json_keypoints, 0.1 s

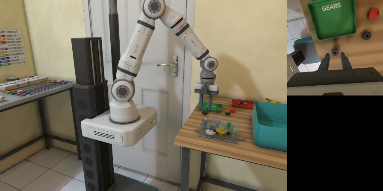R 429 204 866, 0 0 -100, 100 -9 0, 33. Base. Camera 594 -821 1236, -44 85 -29, 89 45 -2
{"arm": {"points": [429.3, 204.2, 985.6, 402.8, 206.4, 865.6, 455.4, 201.9, 865.5]}, "base": [0.0, 0.0, 0.000]}

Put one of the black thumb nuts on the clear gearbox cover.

{"arm": {"points": [431.0, 202.4, 965.4, 403.3, 205.4, 845.7, 455.9, 200.9, 845.0]}, "base": [0.0, 0.0, -0.001]}
